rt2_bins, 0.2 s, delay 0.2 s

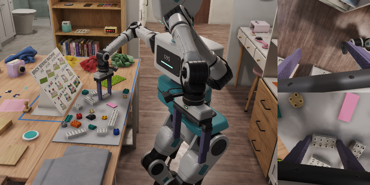R 299 -452 28, 0 0 -100, 89 46 0, 75. L 354 471 288, 0 0 -100, 0 -100 0, 128. Base. Camera 838 1064 861, -41 -79 -45, -89 45 1

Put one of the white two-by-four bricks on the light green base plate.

0 128 128 128 128 128 128 151 128 128 128 128 128 128 0 128 128 128
